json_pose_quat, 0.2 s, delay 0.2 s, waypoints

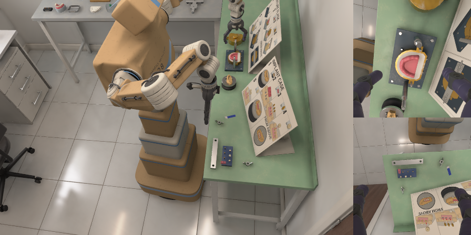R 358 -198 377, 0 0 -100, 0 100 0, 126, tips 0 -74 146, 0 74 147. L 370 472 145, 1 0 -100, 93 36 1, 91, tips 0 54 146, 0 -53 147. Base. Camera 528 -909 1384, -24 52 -82, 96 25 -12
{"right": {"position": [0.358, -0.198, 0.377], "rotation": [0.001, 0.000, -1.000, 0.000], "gripper": 0.126, "thumb": [0.000, -0.074, 0.146], "index": [0.000, 0.074, 0.147]}, "left": {"position": [0.370, 0.472, 0.145], "rotation": [0.004, 0.567, 0.824, 0.001], "gripper": 0.091, "thumb": [0.000, 0.054, 0.146], "index": [0.000, -0.053, 0.147]}, "base": [0.000, 0.000, 0.000]}

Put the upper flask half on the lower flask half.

{"right": {"position": [0.358, -0.197, 0.377], "rotation": [0.000, 0.000, -1.000, -0.001]}, "left": {"position": [0.363, 0.548, 0.140], "rotation": [0.000, 0.295, 0.956, 0.000]}, "base": [0.001, 0.000, -0.001]}
